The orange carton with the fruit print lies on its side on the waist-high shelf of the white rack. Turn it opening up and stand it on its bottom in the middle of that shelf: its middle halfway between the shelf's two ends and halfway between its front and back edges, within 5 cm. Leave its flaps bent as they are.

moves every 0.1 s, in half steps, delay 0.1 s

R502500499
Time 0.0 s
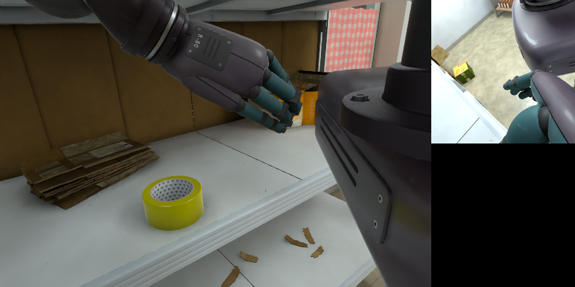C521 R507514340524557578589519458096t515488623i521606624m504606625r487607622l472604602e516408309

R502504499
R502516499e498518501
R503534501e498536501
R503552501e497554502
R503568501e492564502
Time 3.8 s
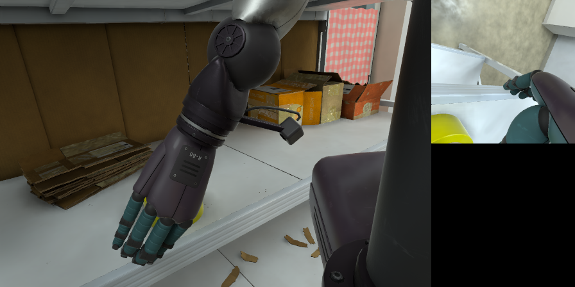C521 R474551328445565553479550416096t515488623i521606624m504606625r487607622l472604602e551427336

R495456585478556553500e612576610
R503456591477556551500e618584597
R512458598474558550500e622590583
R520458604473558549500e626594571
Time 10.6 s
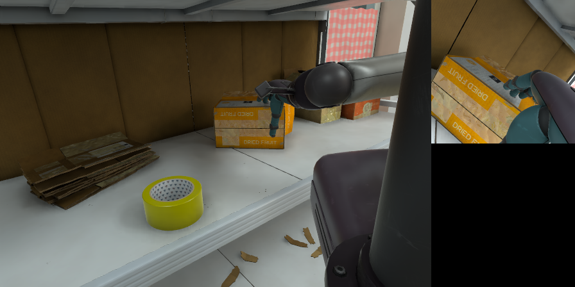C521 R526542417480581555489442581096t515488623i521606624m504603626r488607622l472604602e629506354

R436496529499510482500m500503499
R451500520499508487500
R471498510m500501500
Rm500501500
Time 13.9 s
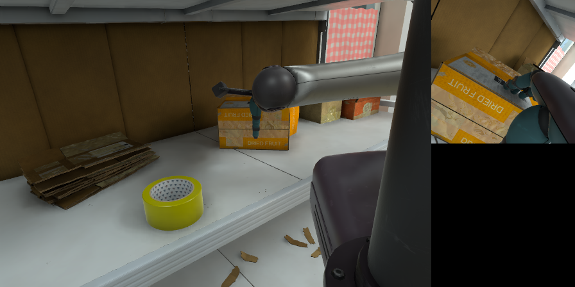C521 R520545421499583556518445582096t515488623i521606624m504608625r488607622l472604602e607515372

R496482493e465508516
R498468497497508499500m499494501
R487466501499494494500
R475474508498480489500m500501500r500501499
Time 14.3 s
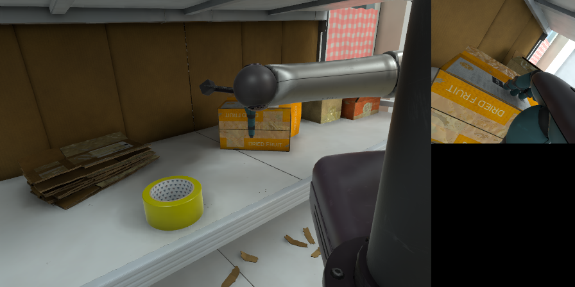C521 R519544420506583555527446580096t515488623i521606624m503603626r488606622l472604602e600516375

R465488512498470485500m501504499
R462496514497468483500
R473500509497476488500
R484500505m500501500
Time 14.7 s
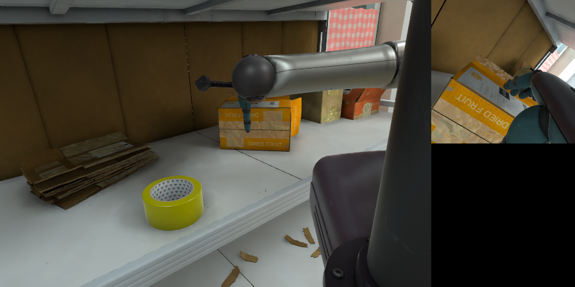C521 R515541422505584555513445583096t515488623i521606624m504605625r488607621l472604602e599511376

hold
hold
R501498497500498500500
hold
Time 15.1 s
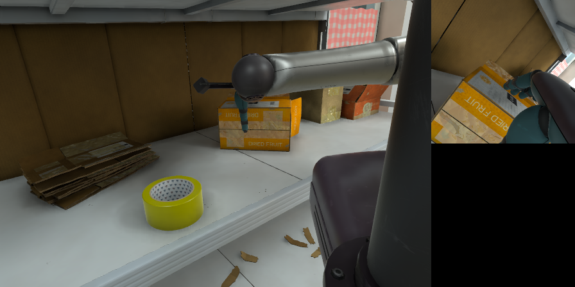C521 R512541423504584554507446584096t515488623i521606624m504606625r488607621l472604602e600510376

hold
R509496495500490500500e525506487
R515496491500480500500e548498476
R525494487500466500500e581492456
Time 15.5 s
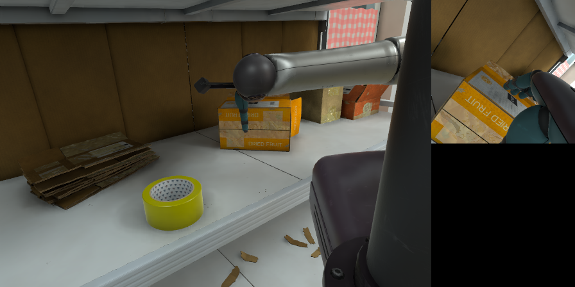C521 R513541422503584554504446584096t515488623i521606624m504606625r488607621l472604602e600510375

R532496483500458500500e600488441
R536494483501450502500e616484421
R538496482501446502500e620486408
R539496484501442502500e618478397
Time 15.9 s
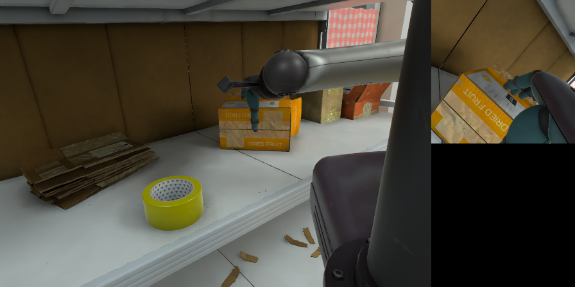C521 R516541421491584553486446583096t515488623i521606624m504606625r488607621l472604602e614508368

R539498484500440500500e610474392
R540502485500440500500e599462392
R539502488501440502500e576454401
R537504492499442503500e558436414
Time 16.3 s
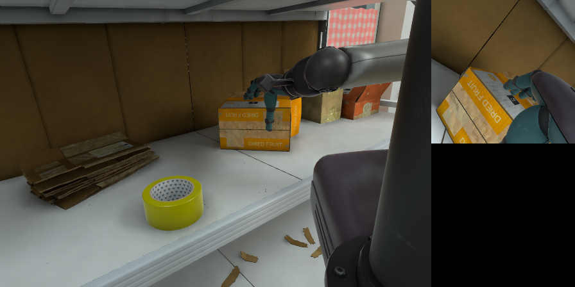C521 R522541418476584548461446575096t515488623i521606624m504606625r488607621l472604602e631504353

R536506495499444503500e537426434
R531504500499450503500e521418453
R526504505501456502500e505424474
R519510505500466500500e495450491
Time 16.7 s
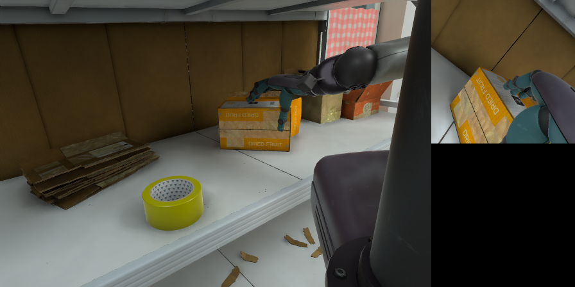C521 R526542418463584539442446561096t515488623i521606624m504606625r488607621l472604602e638494341

R514516503500474500500e495472499
R508522502
R503524501
R498518501
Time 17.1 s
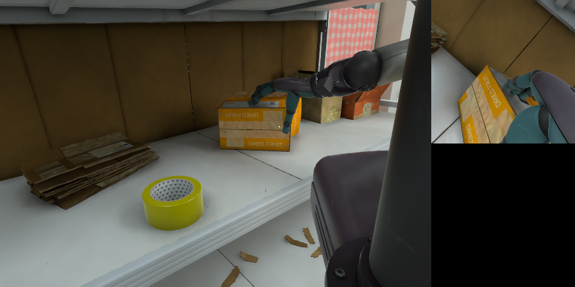C521 R528545418458584534434446552096t515488623i521606624m504606625r488607621l472604602e638488340

R497512502
R492508507
R486506515
R477504523i500498501
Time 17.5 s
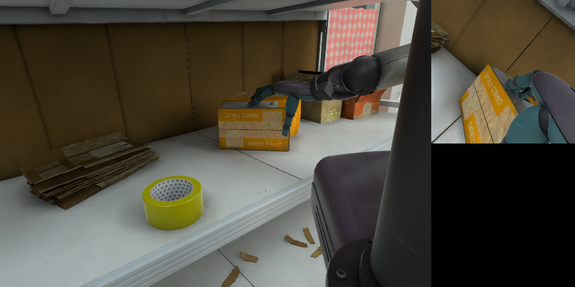C521 R528546419457583534434445551096t515488623i521607624m504608625r488607621l472604602e638490340

R470504532m500497501
R467504534
R466504537i500497501
R468504533m500497501
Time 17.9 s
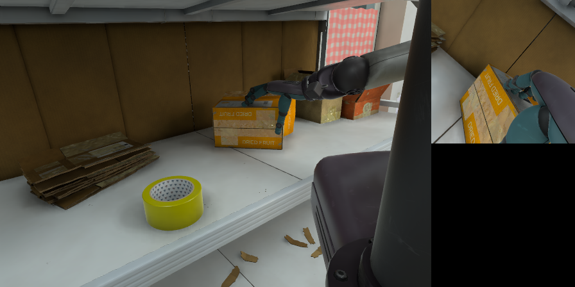C521 R524546423456583534434445551096t515488623i521607624m504608625r488607621l472604602e635491345

R474504527m500496501
R481504518i500497501
R488504512
R492504507m500496502
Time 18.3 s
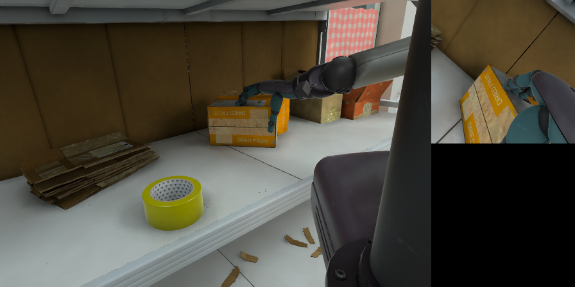C521 R520546428456583534434445551096t515488623i521606624m504607625r488607621l472604602e632491350

hold
Ri499497501
R498506501
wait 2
R499506498
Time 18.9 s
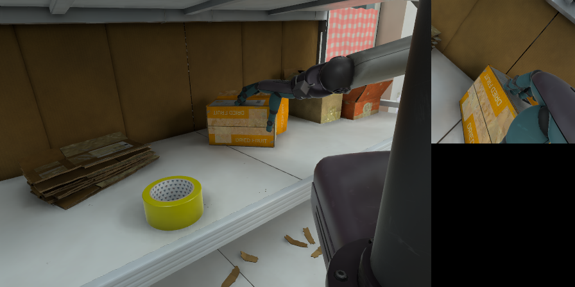C521 R519546428456583535434444551096t515488623i521605624m504606626r488607621l472604602e631492351

R497506495
R496504489496500498500
R496504481495500496500m500497500
R493502469495498496500m501497500
R490502459i501498500
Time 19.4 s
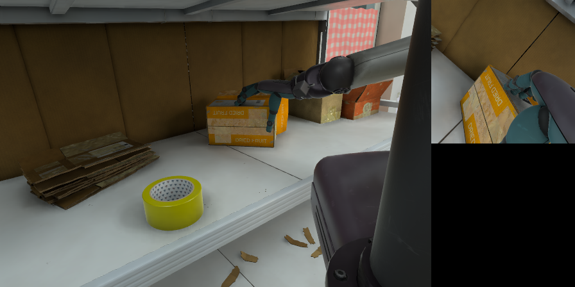C521 R519546427456583534434445551096t515488623i520606624m503607626r488607621l472604602e631491351

R487502447497498495500
R486504441496498493500m501495501
R483506433496496493500
R483512429498496492500i500500501m501494502r500499501
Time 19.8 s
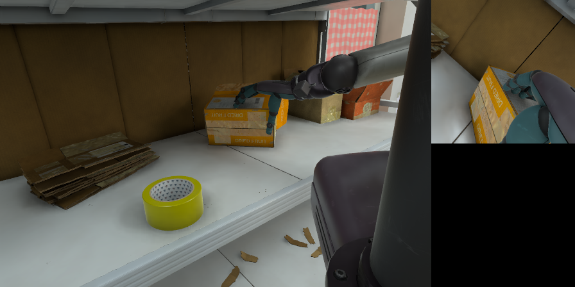C521 R518545421457584533433446551096t515488623i521604624m504608624r488608621l472604602e632490349

R481518425501496490500i500501501
R483524424506498487500i500502500m501494502
R482532427510498485500m500495501r500496501
R483536429511498484500r500495502
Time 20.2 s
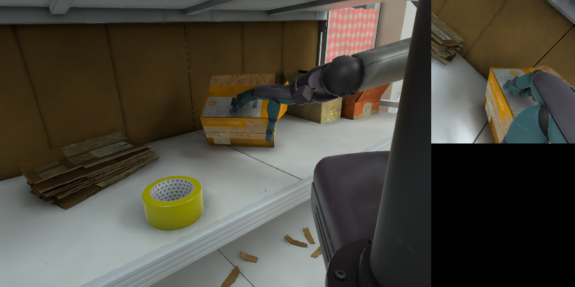C521 R515547410460585533430448549096t515488623i521604625m505605626r488610621l472604602e634492347

R485540428513498483500m499502499r499494502e504546502
R484538426513498483500m499504499r499497501e499552505
R481534414514498485500r500501499
R479530406514498485500r500502499
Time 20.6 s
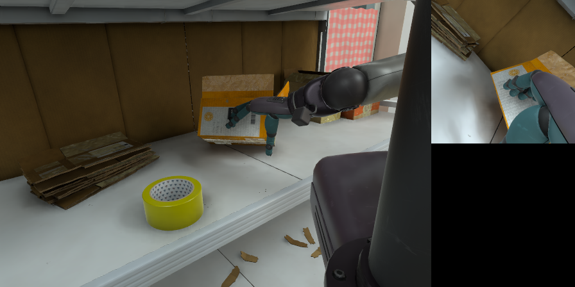C521 R513553399467586539425451545096t515488623i521606624m504604626r487605622l472604602e635499347

R478518404513498487500m500501500
R481508414510498489500e486532515
R487500440e488518512
Re494510506
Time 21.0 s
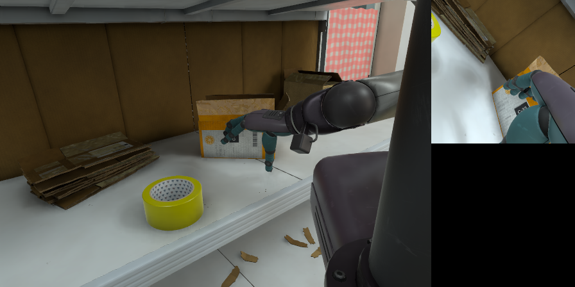C521 R510557386473585544421454541096t515488623i521606624m504606626r487606622l472604602e634507349

R498500485501500497500
hold
hold
hold
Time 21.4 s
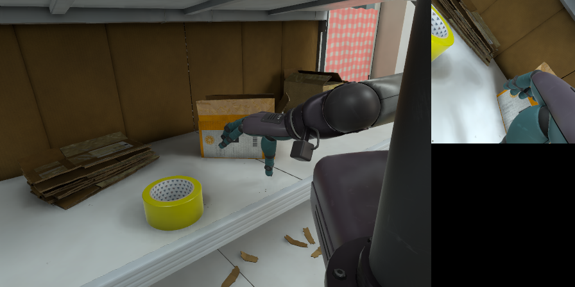C521 R509557382474585545420455540096t515488623i521606624m504606626r487606622l472604602e633508350

R495484491500498500500
R489468486499494503500
R480442475499488505500
R474422464494484510500e499426498
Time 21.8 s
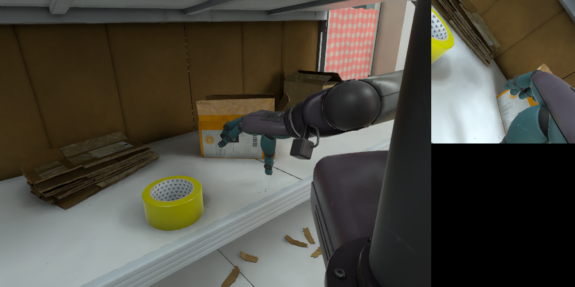C521 R509555381474585545420455540096t515488623i521606624m504606626r487606622l472604602e633506350

R471410455490482515500e506428490
R470408450485480521500e513436478
R475416450480480526500
R481426453479482527500
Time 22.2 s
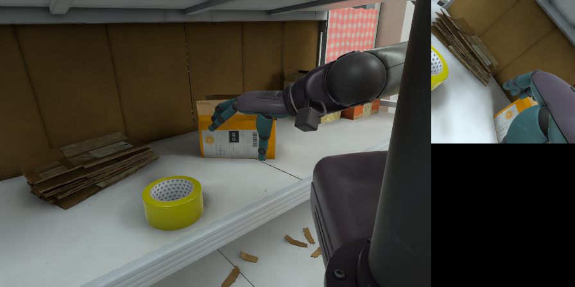C521 R504543375465585539420451535096t515488623i521606624m504606626r487606622l472604602e633495349

R486442462480486526500
R492458470485490521500
R496474481
R498486489495496508500
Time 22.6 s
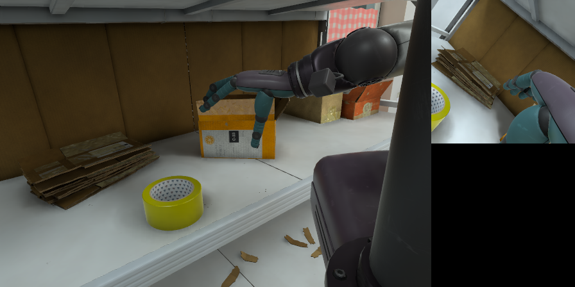C521 R501533369451583526424444534096t515488623i521606624m504606626r487606622l472604602e636491345

hold
hold
hold
hold
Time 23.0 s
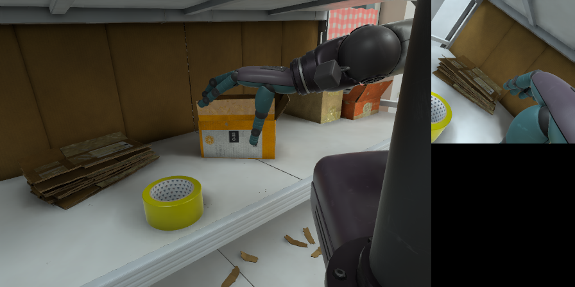C521 R501532368448582524425443534096t515488623i521606624m504606626r487606622l472604602e636491343

hold
hold
R499500498
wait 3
R501500497
hold
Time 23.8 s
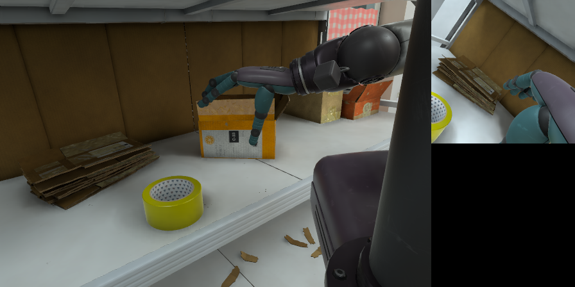C521 R500532368448582524425443534096t515488623i521606624m504606626r487606622l472604602e636492344

hold
hold
hold
hold
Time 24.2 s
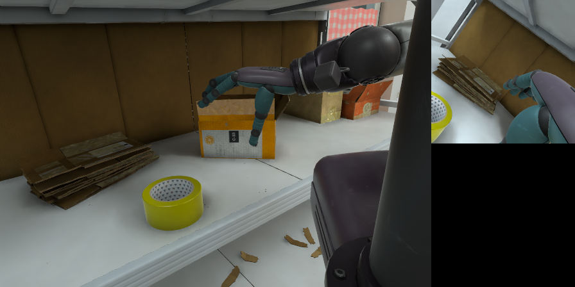C521 R500532368448582524425443534096t515488623i521606624m504606626r487606622l472604602e636492344

hold
hold
hold
hold
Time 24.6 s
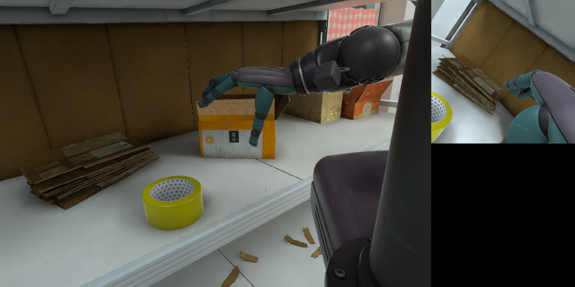C521 R500532368448582524425443534096t515488623i521606624m504606626r487606622l472604602e636492344

done
